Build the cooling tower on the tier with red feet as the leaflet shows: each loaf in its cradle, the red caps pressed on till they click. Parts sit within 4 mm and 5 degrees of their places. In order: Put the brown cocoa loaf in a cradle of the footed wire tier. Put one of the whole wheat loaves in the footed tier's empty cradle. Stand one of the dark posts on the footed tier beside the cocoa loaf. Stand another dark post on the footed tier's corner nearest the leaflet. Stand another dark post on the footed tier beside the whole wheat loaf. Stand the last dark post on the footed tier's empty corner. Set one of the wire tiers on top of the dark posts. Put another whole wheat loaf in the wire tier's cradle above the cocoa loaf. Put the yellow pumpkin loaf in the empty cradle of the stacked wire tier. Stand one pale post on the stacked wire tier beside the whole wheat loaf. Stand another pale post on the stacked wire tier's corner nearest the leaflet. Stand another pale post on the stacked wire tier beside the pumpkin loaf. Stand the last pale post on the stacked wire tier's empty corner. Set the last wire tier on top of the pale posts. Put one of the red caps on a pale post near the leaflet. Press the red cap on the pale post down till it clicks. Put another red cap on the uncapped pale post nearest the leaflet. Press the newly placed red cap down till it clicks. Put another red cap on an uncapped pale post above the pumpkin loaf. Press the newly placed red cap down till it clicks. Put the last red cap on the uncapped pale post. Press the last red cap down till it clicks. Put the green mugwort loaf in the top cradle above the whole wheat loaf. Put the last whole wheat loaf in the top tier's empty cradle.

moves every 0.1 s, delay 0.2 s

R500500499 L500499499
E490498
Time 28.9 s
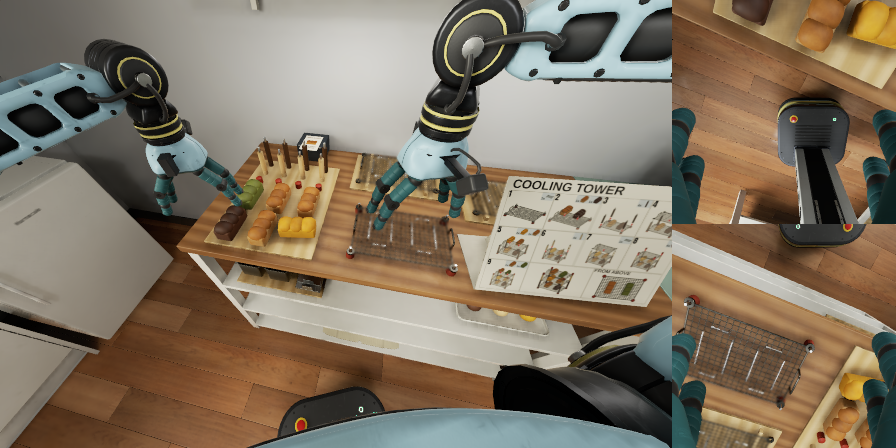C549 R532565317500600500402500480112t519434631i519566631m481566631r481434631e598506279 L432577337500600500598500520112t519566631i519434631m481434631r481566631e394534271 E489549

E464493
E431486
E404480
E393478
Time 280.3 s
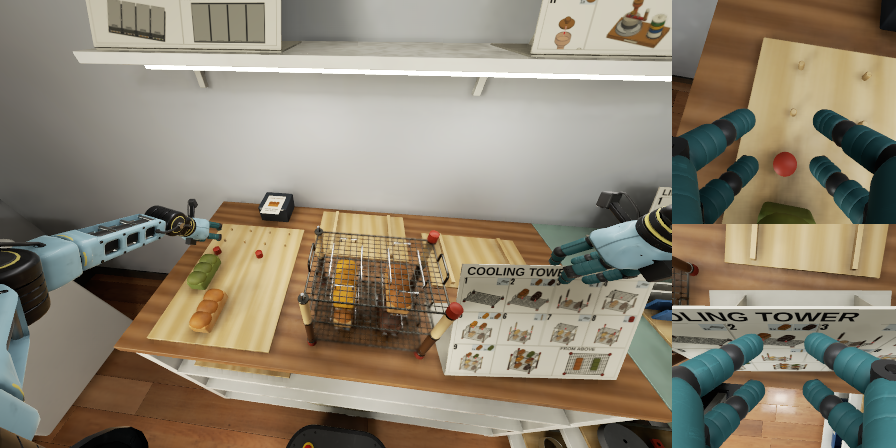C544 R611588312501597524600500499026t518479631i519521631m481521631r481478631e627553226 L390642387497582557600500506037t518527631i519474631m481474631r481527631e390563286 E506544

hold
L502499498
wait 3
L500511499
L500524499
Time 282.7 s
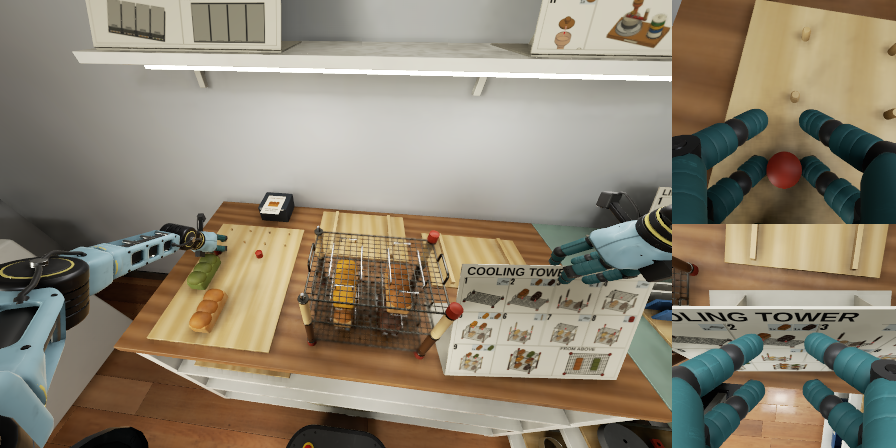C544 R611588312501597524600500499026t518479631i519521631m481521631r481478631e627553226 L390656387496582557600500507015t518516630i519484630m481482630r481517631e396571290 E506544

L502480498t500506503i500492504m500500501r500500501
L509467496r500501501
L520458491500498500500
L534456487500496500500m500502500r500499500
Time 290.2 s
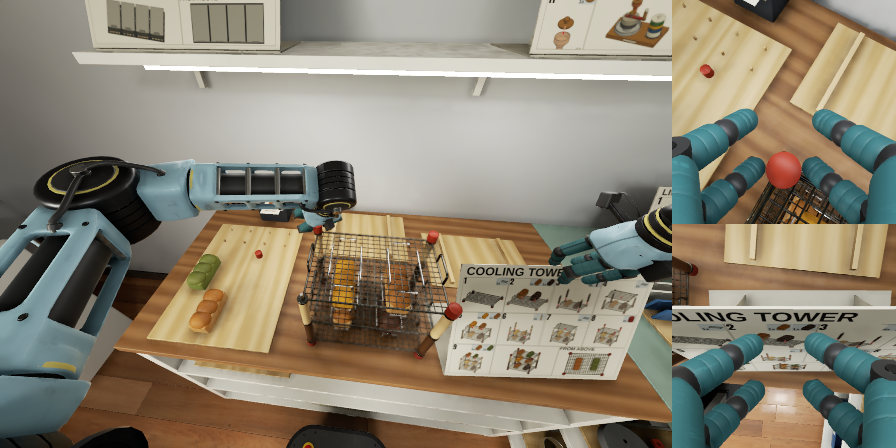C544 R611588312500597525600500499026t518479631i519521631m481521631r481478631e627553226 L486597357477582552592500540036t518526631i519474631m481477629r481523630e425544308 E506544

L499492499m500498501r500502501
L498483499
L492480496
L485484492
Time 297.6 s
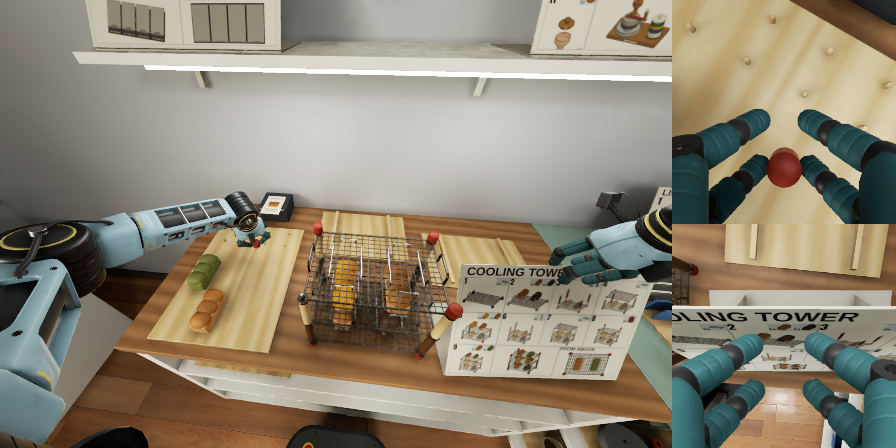C544 R611588312500597524600500499026t518479631i519521631m481521631r481478631e627553226 L433634377483590539591500541017t518517631i519483631m481482632r481518632e400560295 E506544

L533463453499496500500r500496499
L534466452499496500500
L534468451499496500500
L534468450m500503498
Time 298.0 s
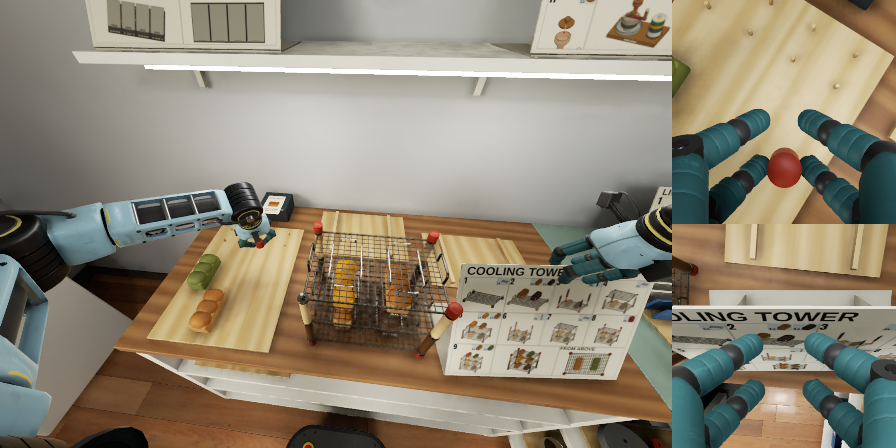C544 R611588312500597524600500499026t518479631i519521631m481521631r481478631e627553226 L443620361481590539589499545017t518517631i519483631m481483632r481518632e395553293 E506544

L534468450498497500500r500496498
L535468451499497500500r500495498
L535468450499496500500
L535468450499496500500m500504499
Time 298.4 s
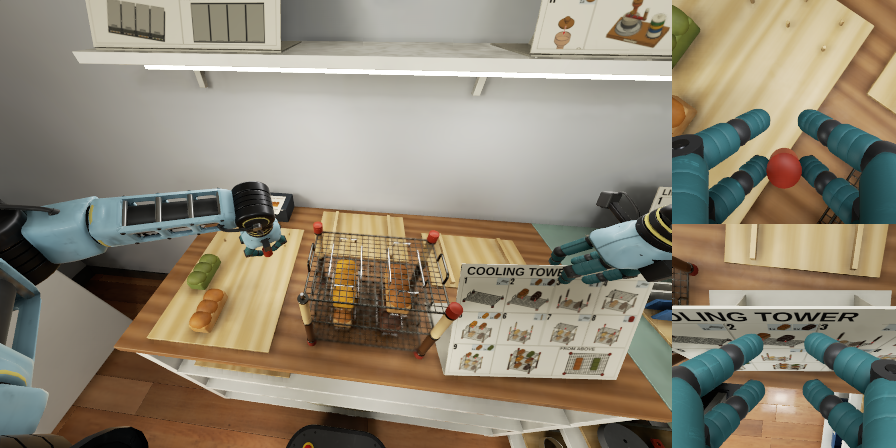C544 R611588313500597524600500499026t518479631i519521631m481521631r481478631e627553226 L456609345480590538588499548017t518517631i519483631m481482631r481518631e396550293 E506544

L534468450e523484515
L534468451499497500500e527481516
L534468450499497500500m500505499e533473516
L534469451499496500500e538462513
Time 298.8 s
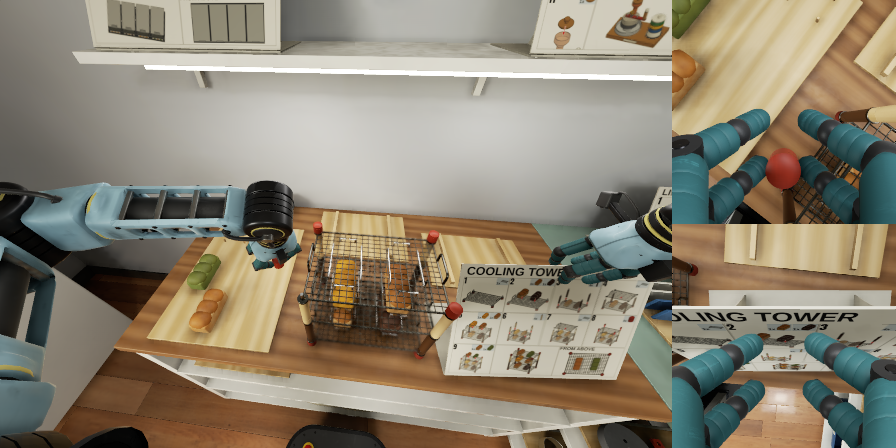C544 R611588313501597524600500499026t518479631i519521631m481521631r481478631e627553226 L468598328479590537586499551017t518517631i519483631m481482631r481517631e403545298 E506544

L533472453e540454508
L529478457499497500500m500505499r500495499e539454502
L522492467498497500500e532470502
L513506477
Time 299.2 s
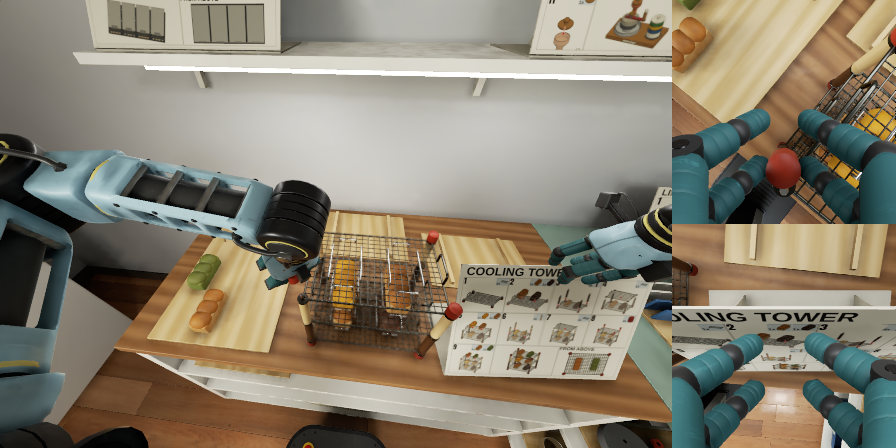C544 R611588313501597524600500499026t518479631i519521631m481521631r481478631e627553226 L479588312478590537584499554017t518517631i519483631m481482631r481517631e416531301 E506544

L506513488
L501512495499500500500m500506499
hold
hold
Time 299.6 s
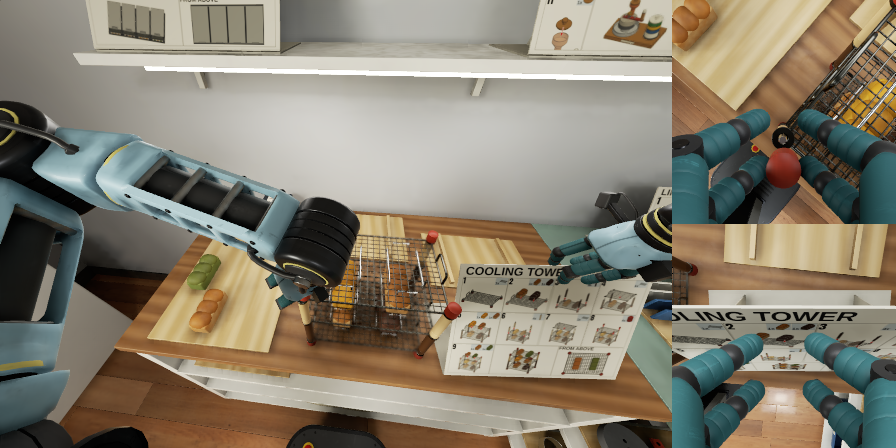C544 R611588313500597524600500499026t518479631i519521631m481521631r481478631e627553227 L483591306476591535583500556017t518517631i519483631m481482631r481518631e422528303 E506544

L500500498
hold
Lr500494498
Lm500506498
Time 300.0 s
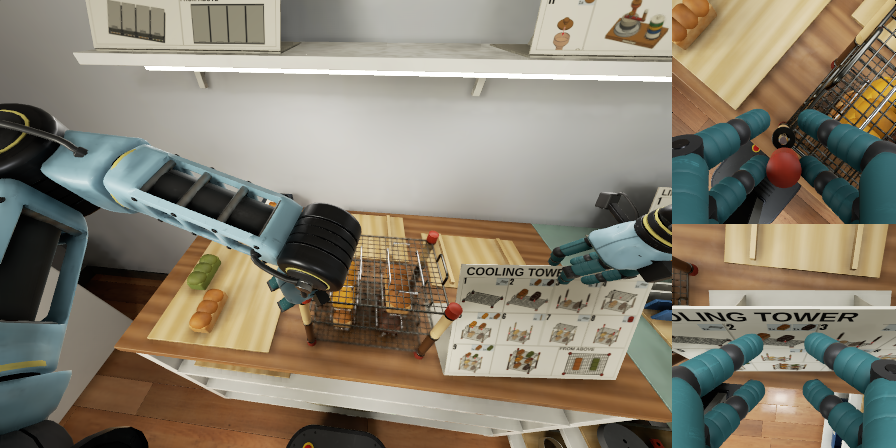C544 R611588313500597525600500499026t518479631i519521631m481521631r481478631e627553226 L483591306476591535583500556017t518517631i519483631m481483632r481518631e422529303 E506544

L498500499
L497500501
L496501502r500493498
L495502504
L494502504m500506497
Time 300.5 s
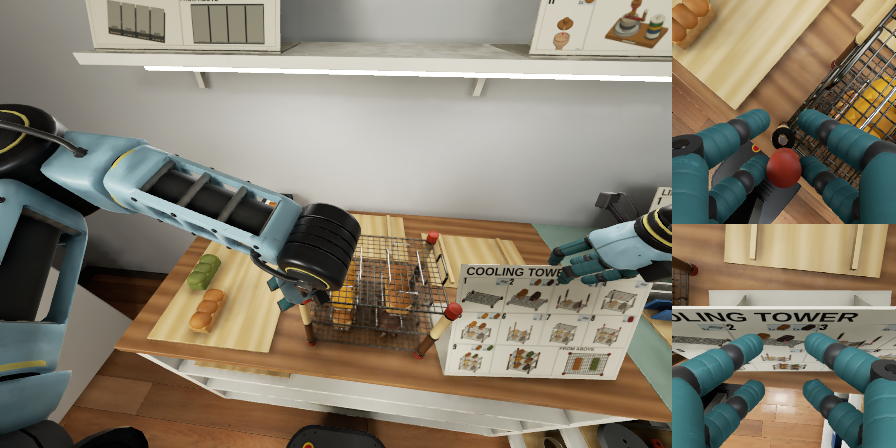C544 R611588313500597524600500499026t518479631i519521631m481521631r481478631e627553226 L483592307476591535583500556017t518517631i519483631m481483632r481518631e422529303 E506544

L494502505
L494501504
L495502504
L497502502
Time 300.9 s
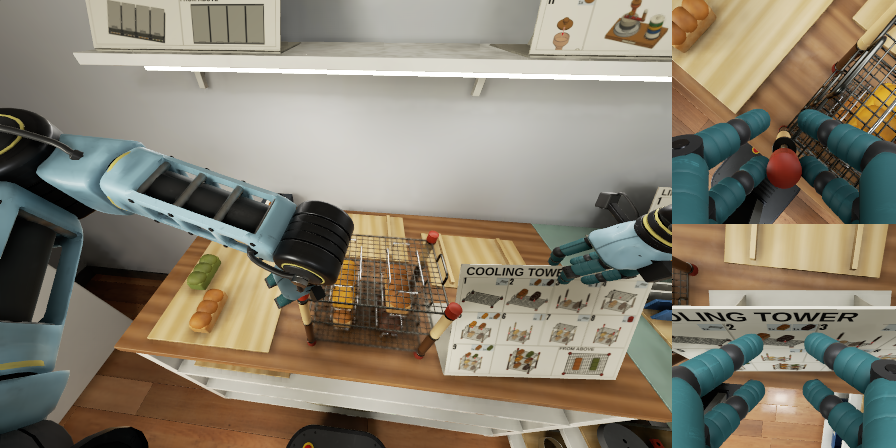C544 R611588313500597525600500499026t518479631i519521631m481521631r481478631e627553226 L481592309477591535583500556017t518517631i519483631m481483631r481518631e420530302 E506544

L498504500
L499504499
L499505499r500492498
L499505499
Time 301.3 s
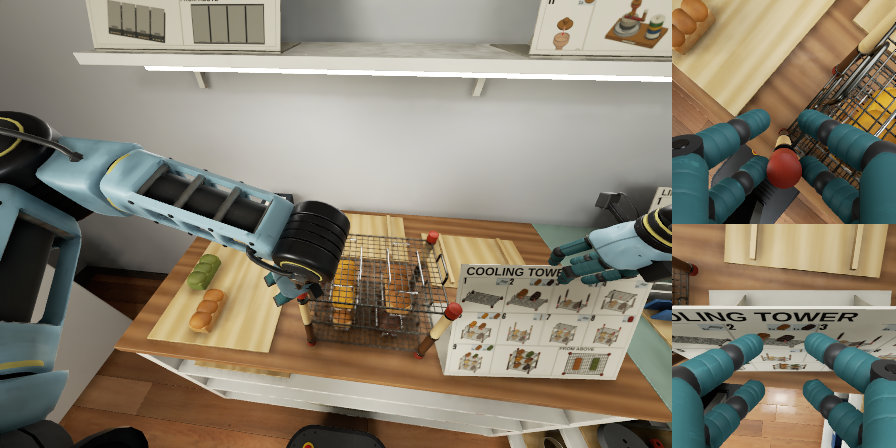C544 R611588313500597525600500499026t518479631i519521631m481521631r481478631e627553226 L481594309476591535583500556017t518517631i519483631m481483631r481518631e419530302 E506544

L499506499m500506499
L499506498
L498506498
L498506499
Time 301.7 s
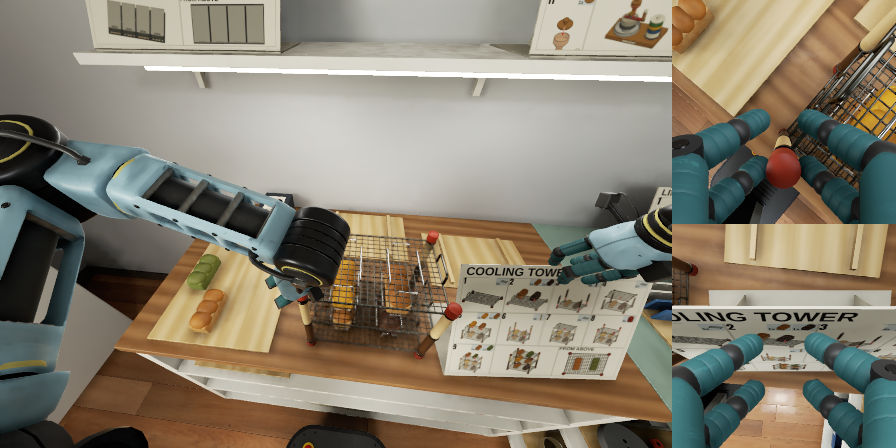C544 R611588313500597525600500499026t518479631i519521631m481521631r481478631e627553226 L481596309476591535583500556017t518517631i519483631m481482631r481517631e420531303 E506544

L499505499m500507498
Lr500493497
hold
hold
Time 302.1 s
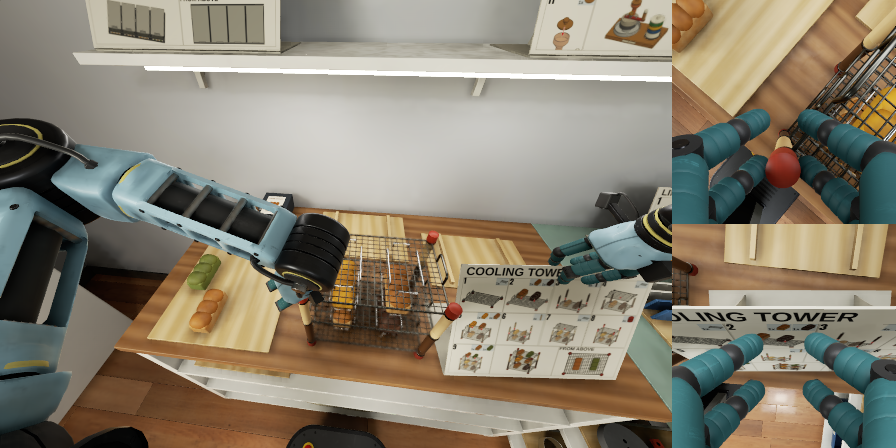C544 R611588313500597524600500499026t518479631i519521631m481521631r481478631e627553226 L481598309476591535583500556017t518517631i519483631m481482631r481517631e420532303 E506544

Lm500508497
Lt500506500i500494500m500502498r500499498
Lt500510500i500491500m500497498r500505498
Li500492500m500495499r500506499
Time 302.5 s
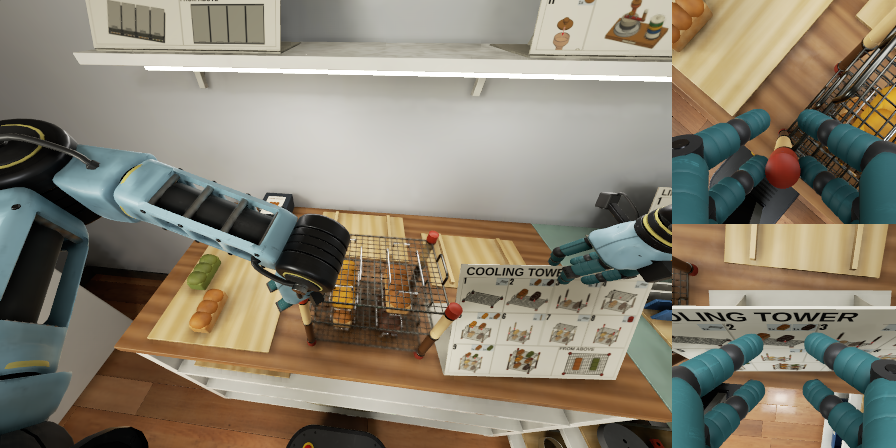C544 R611588313500597525600500499026t518479631i519521631m481521631r481478631e627553226 L481598309476591535583500556020t518518631i519482631m481482631r481517631e420532303 E506544

Lm500494499r500506499
Lm500494501r500505501
Lr500504501
L498498499
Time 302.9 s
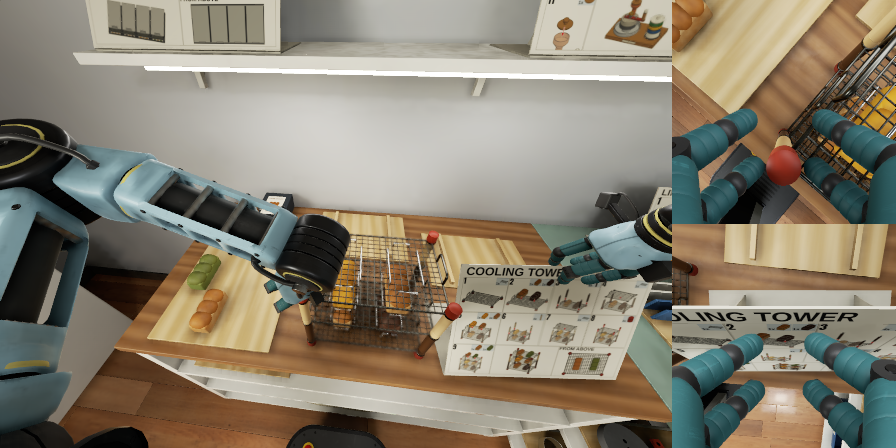C544 R611588313500597525600500499026t518479631i519521631m481521631r481478631e627553226 L481598309476591535583500556036t518526631i519474631m481477630r481524630e420532303 E506544

L498490499
L497483498r500501501
L492481495
L486486491
